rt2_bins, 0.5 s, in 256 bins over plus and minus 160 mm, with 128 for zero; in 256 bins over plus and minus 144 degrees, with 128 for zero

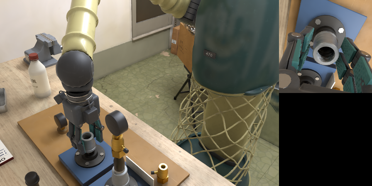R 843 38 104, 0 0 -100, -100 -7 0, 51. Base. Camera 1080 528 620, -55 -62 -56, -74 67 0

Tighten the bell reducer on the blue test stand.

0 127 128 128 128 128 180 138 128 128 128
